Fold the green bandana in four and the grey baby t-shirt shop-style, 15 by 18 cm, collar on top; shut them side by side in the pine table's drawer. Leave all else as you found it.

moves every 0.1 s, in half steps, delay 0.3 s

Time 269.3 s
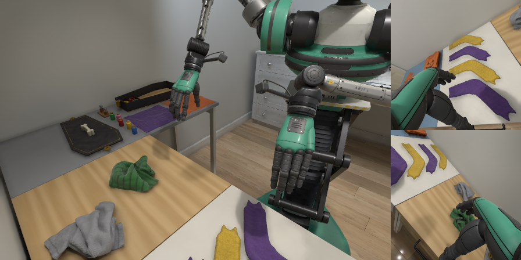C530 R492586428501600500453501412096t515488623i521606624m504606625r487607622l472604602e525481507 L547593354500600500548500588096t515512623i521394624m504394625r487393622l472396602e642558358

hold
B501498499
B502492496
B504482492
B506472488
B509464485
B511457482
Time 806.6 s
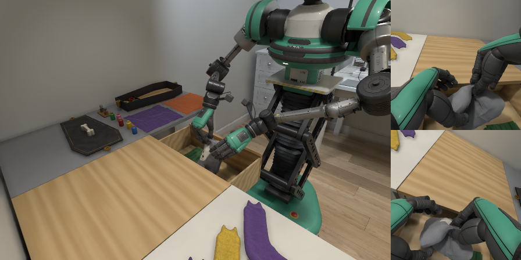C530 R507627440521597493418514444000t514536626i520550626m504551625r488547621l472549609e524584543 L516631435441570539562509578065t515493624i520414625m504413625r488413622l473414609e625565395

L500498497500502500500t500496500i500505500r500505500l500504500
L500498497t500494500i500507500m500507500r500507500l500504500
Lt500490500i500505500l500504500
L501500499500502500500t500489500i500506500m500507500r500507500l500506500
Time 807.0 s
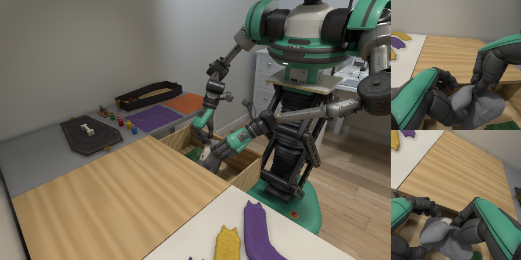C530 R507627440521597493418514444000t514536626i520550626m504551625r488547621l472549609e524584543 L516631435441570539562509578050t515486624i521421625m504421625r488420622l473420609e625564395

Lt500491500m500505500l500509500
L500500497t500496500i500506500m500507500r500507500l500506500
L500498497500502500500t500497500i500510500r500506500l500504500
Lt500494500i500511500m500507500r500507500l500507500
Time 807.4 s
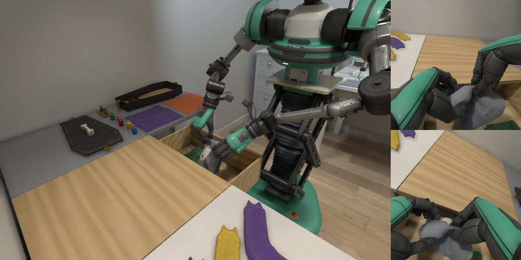C530 R507627440521597493418514444000t514536626i520550626m504551625r488547621l472549609e524584543 L516631434442570540563509577032t515476624i521428625m504428625r488428622l473426609e625564394

Lt500491500i500507500r500506500l500505500
L500500500t500496500i500505500m500505500r500506500l500505500
L500500497500502500500t500496500i500505500m500505500r500506500l500506500
Lt500496500i500505500m500505500r500506500
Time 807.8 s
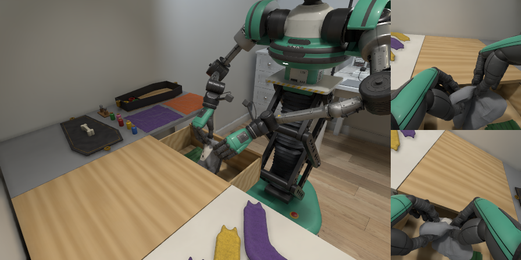C530 R507627440521597493418514444000t514536626i520550625m504551625r488547621l472549609e524584543 L516631434442570541564509576017t515470624i521439625m504436625r488436622l472434609e626564394

Lt500495500i500505500m500506500r500506500l500506500
L501500499500502500500t500494500i500506500m500506500r500506500l500506500
Lt500493499i500507499m500506499r500506499l500506500
L500498497t500492499i500509498m500507499r500506499l500506500
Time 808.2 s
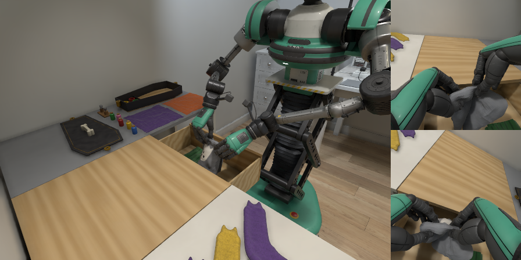C530 R507627440521597493418514444000t514536626i520550625m504551625r488547621l472549609e524584543 L516631434442570541565509576008t515465625i521444626m504442626r488443622l472441609e626563394

L500498497t500496499i499505499m500507499r500505500l501506500
L500498497500502500500m500507499
L500500497t500487497i499507498m500504498
Lt501478494i499510497m501504497
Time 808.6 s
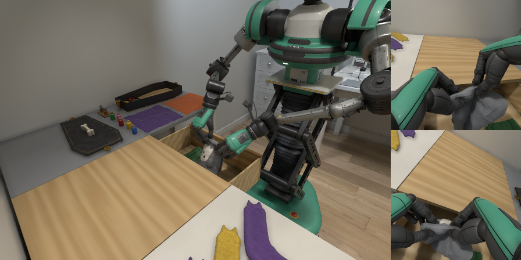C530 R507627440521597493418514444000t514536626i520550625m504551625r488547621l472549609e524584543 L516631433443570542565509575004t515466626i522446627m504446627r488451621l472448610e626563394

Lt502471490i499514495m501506496
Lt502471489i498515494m501508495
hold
hold
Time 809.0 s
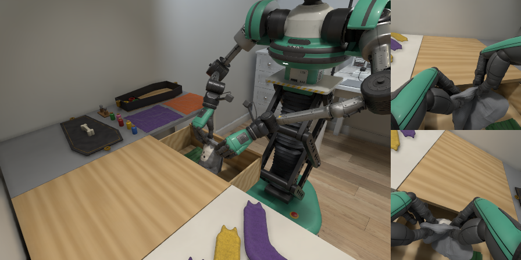C530 R507627440521597493418514444000t514536626i520550625m504551625r488547621l472549609e524584543 L516631433443570542566509575003t515465626i522447626m504447627r488453622l473452610e626563393

hold
hold
hold
hold
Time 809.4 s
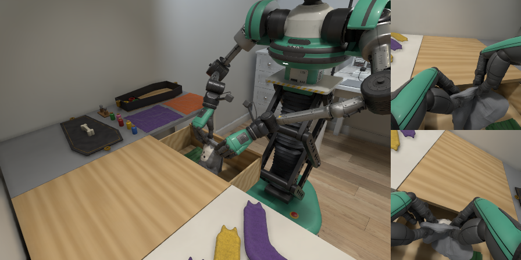C530 R507627440521597493418514444000t514536626i520550626m504551625r488547621l472549609e524584543 L516631433443570542566509575003t515464626i521447627m504446627r488453622l473452610e626563393

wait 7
L501496499
R500498500499498499500 L501494499497502500500
R500500500497496497500 L500492497
R499500501496496499500 L500490497496502501500
R499500501494494497500 L499484496494502500500
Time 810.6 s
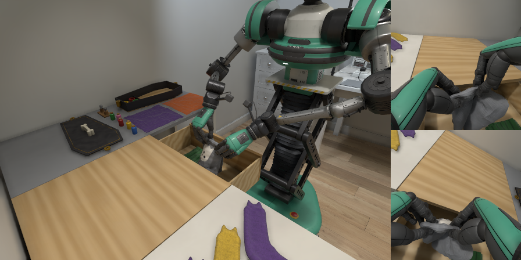C530 R507627440521597493418514444000t514536626i520550625m504551625r488547621l472549609e524584543 L516631433443571542566509575003t515464626i521447627m504446627r488453622l473452610e626563393

R500500503496494496500 L499482496493504502500
R500502503496492496500 L500482497494504500500
R500502500496492496500 L500484500494504500500e497484494
R500500500493492496500 L499482499494502500500e494484494
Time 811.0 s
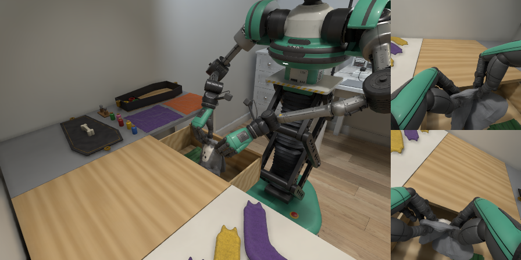C530 R507627440524597491421514440000t514536626i520550625m504551625r488547621l472549609e524583544 L516628432444572541567512573003t515464626i521447627m504446627r488453622l473452610e626562393

R499498501494494494500 L497482500494502503500e496486496
R499500501496494496500 L499484501496502501500
R497500500496494496500 L497482500496502501500
R499502501497494497500 L499484501496502501500
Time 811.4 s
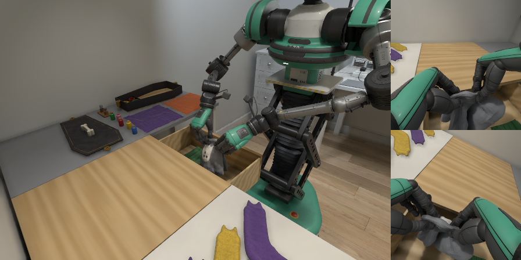C530 R507627440527596489425514436000t514536626i520550625m504551625r488547621l472549609e524582546 L516625432444573539569515571003t515464626i521446627m504446627r488453622l473452610e626558391

R500502503497494497500 L497486503496502501500
R501502501497496497500 L497486500496502501500
L497490500
R499502501499498499500
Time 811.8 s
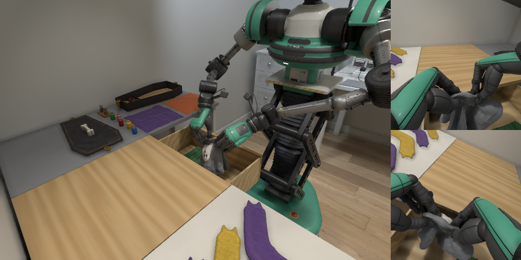C530 R507627440530595488428514432000t514535626i520550625m504551625r488547621l472549609e523582547 L516623432444574538570518569003t515464626i521446627m504447626r488453622l473452610e625557391

hold
hold
hold
hold
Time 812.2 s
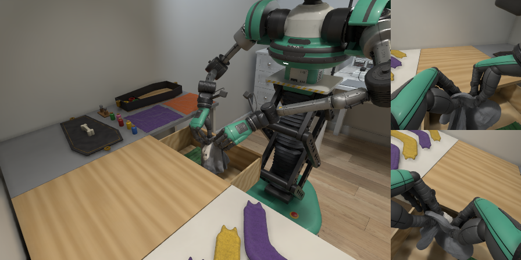C530 R507627440532594487429514431000t514535626i520550625m504551625r488547621l472549609e523581548 L515621432444574537570519569003t515464626i521447627m504447626r488453622l473452610e625556391

hold
hold
hold
hold
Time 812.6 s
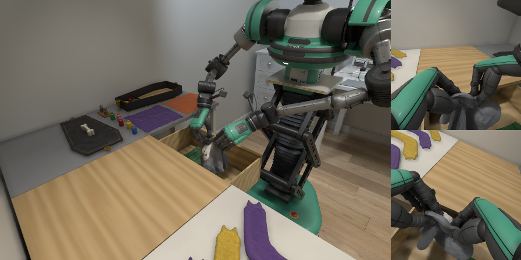C530 R507627440532594487429514431000t514535626i520550625m504551625r488547621l472549609e523581548 L515621432444574537570519569003t515464626i521447627m504447626r488453622l473452610e625556391

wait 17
R501502501499502499500
R500500503496502496500t503522492i500489495m500495497
Rt502518494i501491497m500496498
R499500501t502515495i501492497m500497498r500501500
R499504501496500496500t501513496i500492497m500497499
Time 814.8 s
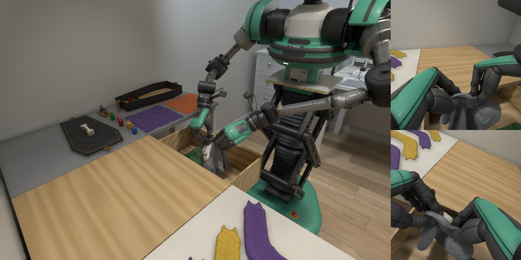C530 R507627440532594486429514431000t514535626i520550625m504551625r488547621l472549609e523581548 L515621432444574537570519569003t515464626i521447627m504447626r488453622l473452610e625556391

R496506504491500495500t501512497i499493498r500501501
R495508509489502492500t500511497i499495498r500501501
R495508509489502492500
R495508509489502492500t500510497
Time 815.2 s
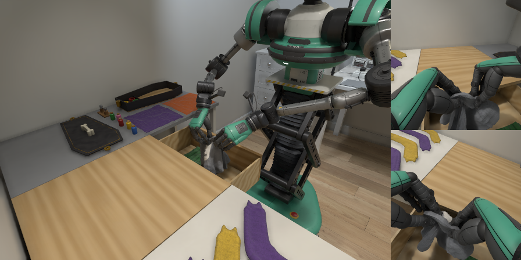C530 R507627440535592483429514431001t515535626i522550625m504551626r488548621l472549609e524581549 L515621432444574537570519569003t515464626i521447627m504447626r488453622l473452610e625556391

R495508509490502493500t500509498i499494498m500498499
R493508510489502492500
R492508509489502492500t500508498
R493510510489502492500
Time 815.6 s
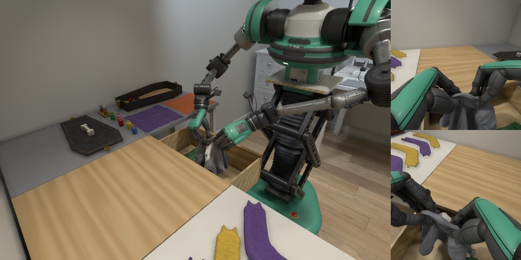C530 R506628441540588475429512431000t515536626i522552626m504551626r488549622l472549609e525581553 L515621432444574537570519569003t515464626i521447627m504447626r488453622l473452610e625556391

R493510510490502493500
hold
hold
R499502501500500500500
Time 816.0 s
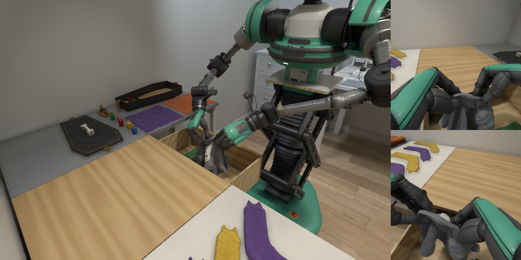C530 R505629442545583467429511431000t517536626i522552626m503551626r488549622l472549609e526581557 L515622432444574537570519569003t515464626i521447627m504447626r488453622l473452610e625556391

hold
hold
hold
hold
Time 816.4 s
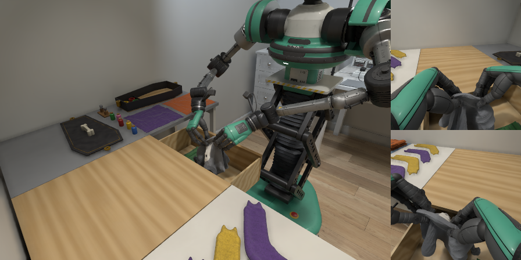C530 R505630442546582466429510430000t517536626i522552626m503551626r488549622l472549609e526581557 L515622432444574537570519569003t515464626i521447627m504447626r488453622l473452610e625556391

hold
hold
hold
hold
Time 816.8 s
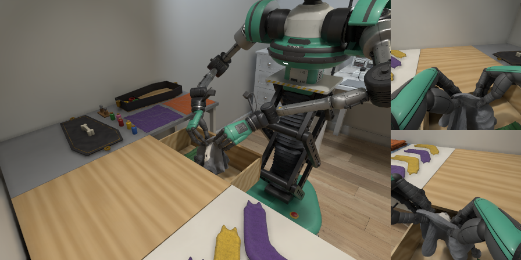C530 R505630442546582466429510431000t517536626i522552626m503551626r488549622l472549609e526581557 L515622432444574537570519569003t515464626i521447627m504447626r488453622l473452610e625556391

hold
hold
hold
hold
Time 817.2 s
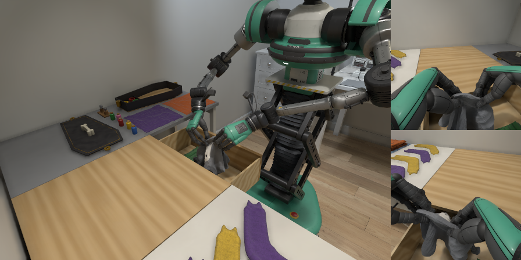C530 R505630442546582466429510430000t517536626i522552626m503551626r488549622l472549609e526581557 L515622432444574537570519569003t515464626i521447627m504447626r488453622l473452610e625556391

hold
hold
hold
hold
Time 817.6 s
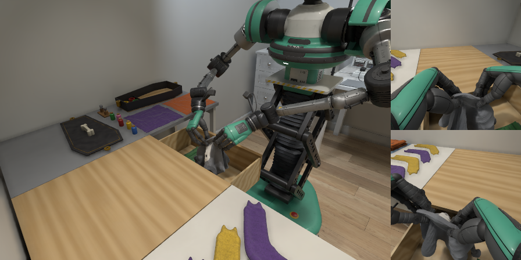C530 R505630442546582466429510430000t517536626i522552626m503551626r488549622l472549609e526581557 L515622432444574537570519569003t515464626i521447627m504447626r488453622l473452610e625556391

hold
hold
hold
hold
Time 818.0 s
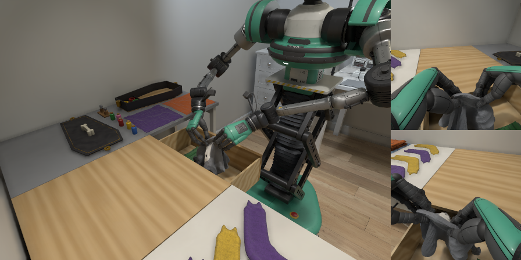C530 R505630442546582466429510430000t517536626i522552626m503551626r488549622l472549609e526581557 L515622432444574537570519569003t515464626i521447627m504447626r488453622l473452610e625556391

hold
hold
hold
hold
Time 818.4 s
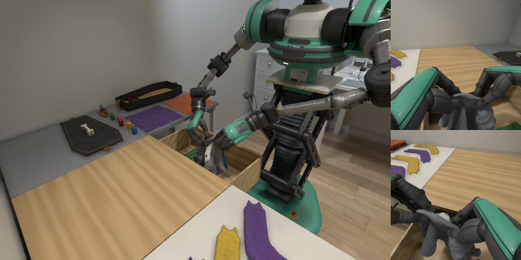C530 R505630442546582466429510430000t517536626i522552626m503551626r488549622l472549609e526581557 L515622432444574537570519569003t515464626i521447627m504447626r488453622l473452610e625556391

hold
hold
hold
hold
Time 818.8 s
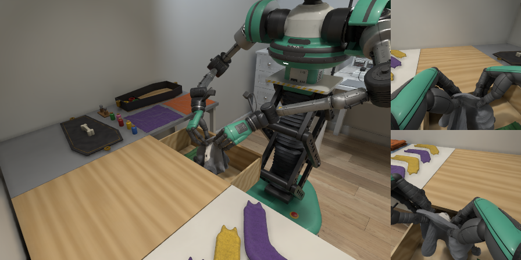C530 R505630442546582466429510430000t517536626i522552626m503551626r488549622l472549609e526581557 L515622432444574537570519569003t515464626i521447627m504447626r488453622l473452610e625556391

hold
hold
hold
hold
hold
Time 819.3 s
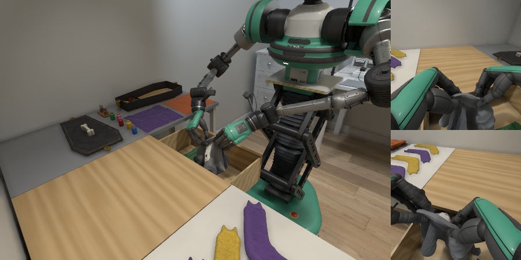C530 R505630442546582466429510430000t517536626i522552626m503551626r488549622l472549609e526581557 L515622432444574537570519569003t515464626i521447627m504447626r488453622l473452610e625556391

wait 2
R500498503501500501500t498509497m501498499 L503494497499500499500
R503494503t499515495i498490496m501496498r500499499 L504490499
R507490501503500503500t500522491i498486494m501494497r500498499 L504486501500500497500
R510486501504500504500t500524490i498485494 L507484504499500496500
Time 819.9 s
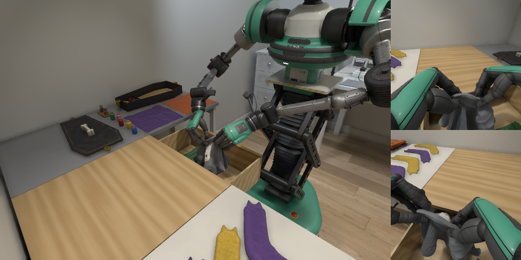C530 R505630442546582466429510431000t517536626i522552626m503551626r488549622l472549609e526581557 L515622432444574537570519569003t515464626i521447627m504447626r488453622l473452610e625556391

R513482501504500504500 L509480505499500496500
R513478501504500504500 L509478505497498494500
R514476500504500504500 L507478507498498493500
R513474498504498504500 L506478506498500493500
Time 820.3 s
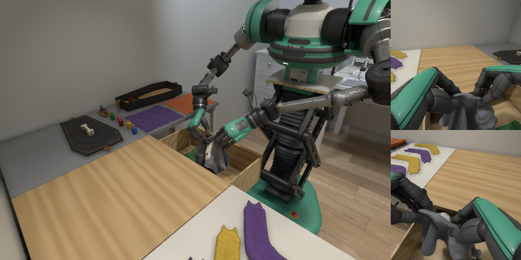C530 R506627442544584467429510431000t518538625i523552626m504550625r488547621l472549609e526581557 L516619433446576536571518568003t515464626i521447627m504447626r488453622l473452610e624554390

R511476500 L504476507498500493500e491472495
R511476500 L506476506497500494500e491472495
R510476501 L506474508497500494500e490474496
R509474503 L504474507497500494500e493476496
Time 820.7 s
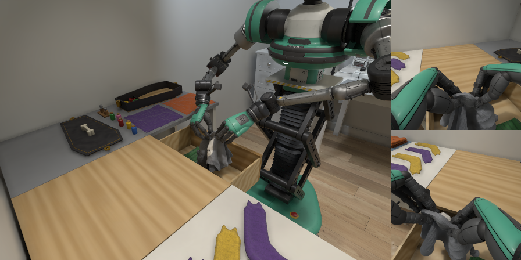C530 R509622443542586470429510431000t517537625i523551626m504550625r488547621l472549609e525580558 L517615434449579534571516569003t515464626i521447627m504447626r488453622l473452610e623549389

R507474504 L503472506498498493500e491474497
R509476503 L503472506498498493500e491474497
R509480503 L503474506497500494500e493476499
R506482503 L504478504497500494500
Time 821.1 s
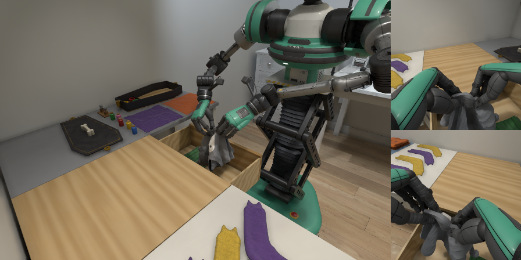C530 R511618443542586470429510431000t517537625i523551626m504550625r488547621l472549609e525579558 L518610435452581533571514569003t515464626i521447626m504447626r488453622l473452610e622545388

R501484501 L503482503
R501490501 L501486501500500497500
hold
L500496500
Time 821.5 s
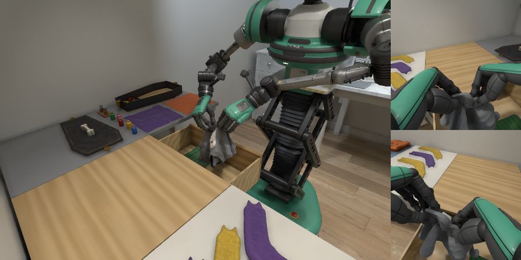C530 R512614444542586470429510431000t517537625i523551626m504550625r488547621l472549609e524578559 L519605436455584531571512569003t515464626i521447626m504447626r488453622l473452610e621540388

hold
hold
hold
hold
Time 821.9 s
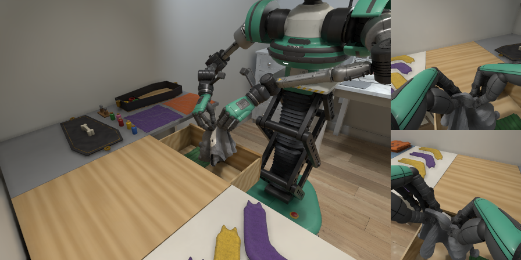C530 R512613444542586470429510430000t517537625i523551626m504550625r488547621l472549609e524577559 L519604436456584531571512569003t515464626i521447626m504447626r488453622l473452610e620539387

Rt499518493i497491496m500499498r499504501l499504501
Rt498500498i499507500m499512500r499515502l498515502
Rt498484500i499519501m500524501r499525502l499523501
Rt499478500i499521500m500520500r500525500l501522499
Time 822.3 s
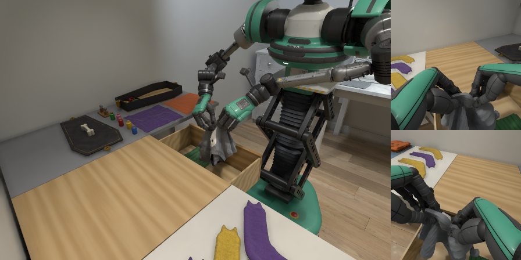C530 R512613444542586470429510430000t517537625i523551626m504550625r488547621l472549609e524577559 L519604436456584531571512569003t515464626i521447626m504447626r488453622l473452610e620539387

Rt499480500i499519499m500516500
Rt500491500i499509499m500507500l502508499
Rt500498500i500504499l501505499
hold
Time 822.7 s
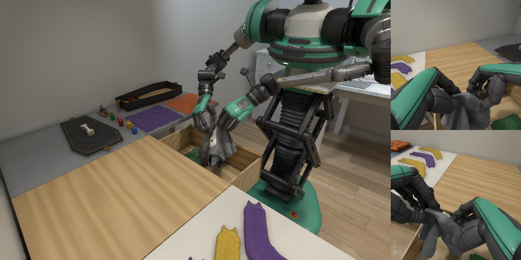C530 R512613444542586470429511430035t515521625i521571627m504572625r487573622l471573610e524577559 L519604436456584531571512569003t515464626i521447626m504447626r488453622l473452610e620539387

hold
hold
R499500504t500495500i500505500m500505500r500505500l500504500
R494500506496500499500l500505500
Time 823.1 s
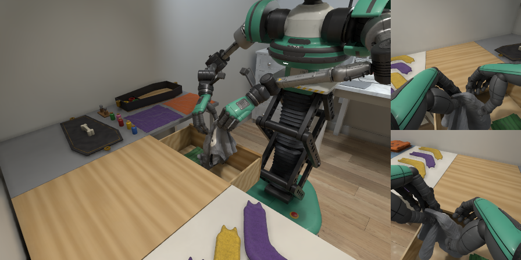C530 R512613444542586470429510430045t515517625i521577625m504577626r487577622l472579609e524577559 L519604436456584531571512569003t515464626i521447626m504447626r488453622l473452610e621539387

R489500512491502495500
R483502517486502492500
R481504523483502489500
R478504526481502488500
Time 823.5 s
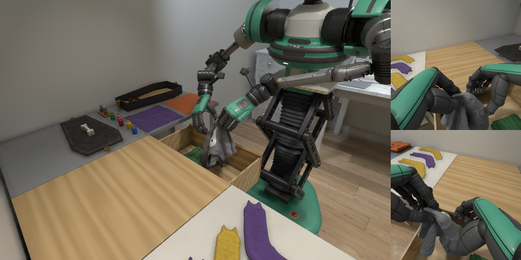C530 R511613444542585469429510430053t515513625i521581625m504581626r487581622l472584609e524577560 L519604436456584531571512569003t515464626i521447626m504447626r488453622l473452610e621539387

R476506527480502486500t500497500i500503500m500503500r500503500l500502500
R476506527478502485500
R476508527479500488500i500502500l500502500
R478508526479500488500
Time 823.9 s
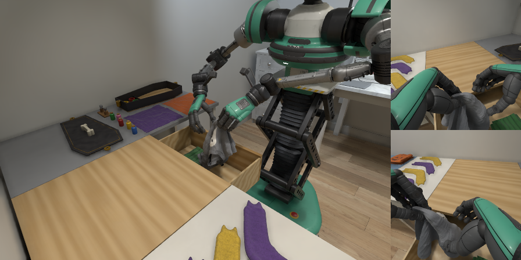C530 R507614449548577459429507430055t515512625i521582625m504582626r487582622l472584609e525574567 L519604436456584531571512569003t515464626i521447626m504447626r488453622l473452610e621539387

R478512526480500486500
R478514526480502486500
R481516523481502488500
R483514520483500489500
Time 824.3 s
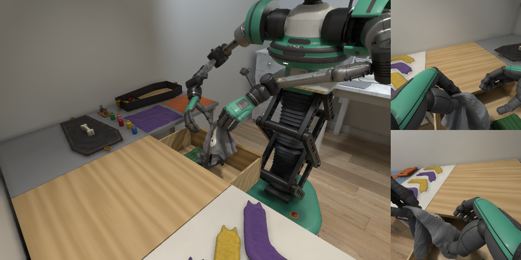C530 R503615453555565448429503430060t515509625i521584625m504584626r487585622l472587609e527572572 L519604436456584531571512569003t515464626i521447626m504447626r488453622l473452610e621539387

R488510516487500490500
R490508513490500493500
R496506507
hold
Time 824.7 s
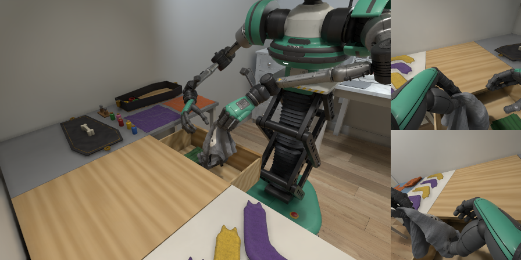C530 R499617458559553440429501430060t515509625i521584625m504584626r487585622l472587609e533576573 L519604436456584531571512569003t515464626i521447626m504447626r488453622l473452610e621539387

R500498500
hold
hold
hold
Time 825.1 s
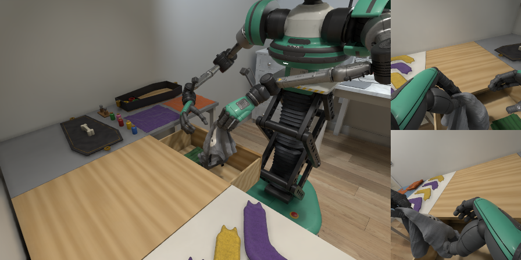C530 R498618459560550438428500430060t515509625i521584625m504584626r487585622l472587609e535579572 L519604436456584531571512569003t515464626i521447626m504447626r488453622l473452610e621539387

hold
hold
hold
hold
R501502501497500497500t500494500i500506500m500506500r500506500l500504500
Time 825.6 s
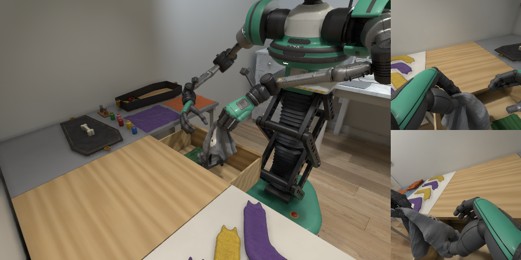C530 R498618459560550438428500430060t515509625i521584625m504584626r487585622l472587609e535579572 L519604436456584531571512569003t515464626i521447626m504447626r488453622l473452610e621539387

R503506500493500493500t500489500i500511500m500511500r500512500l501508498
R506512497488500489500t500489500i500510500m500510500
R507514496487500488500i500506500l500505498
R510516496484500485500l499504498
R511518497481500482500m500501500
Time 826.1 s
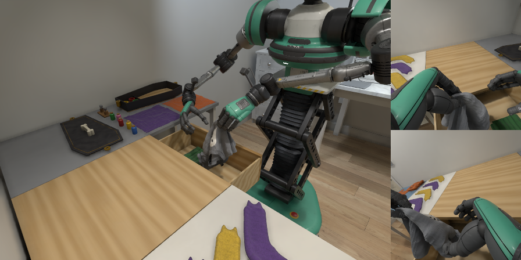C530 R498618459561548437428500430072t515504625i521590625m504590626r487591622l472592608e536580571 L519604436456584531571512569003t515464626i521447626m504447626r488453622l473452610e621539387

R513518496480500481500
R513516496480500481500
R513514493480500481500
R513512493481500482500
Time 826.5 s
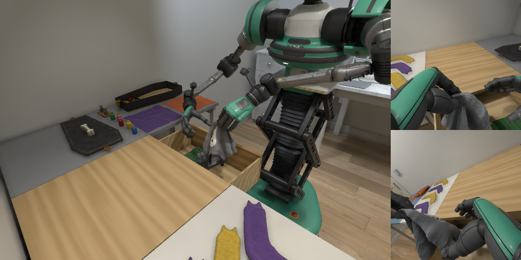C530 R500621458566534433428500430084t515497625i521596625m504596626r487596622l473594607e541586567 L519604436456584531571512569003t515464626i521447626m504447626r488453622l473452610e621539387

R514508491486500486500
R515506490491500489500
R517506488493500490500e507508490
R517506486491500492500
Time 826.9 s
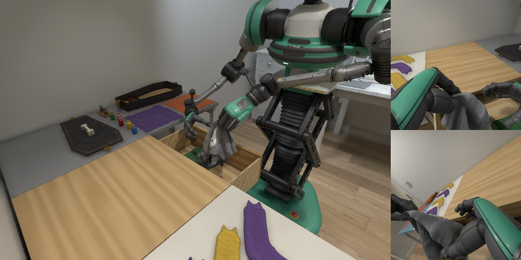C530 R503623456569513429428499430084t515497625i521596625m504596626r487596622l473594607e547593559 L519604436456584531571512569003t515464626i521447626m504447626r488453622l473452610e621539387

R517506486493500493500
R515504484493500493500
R515502484493500493500
R512502484493500493500
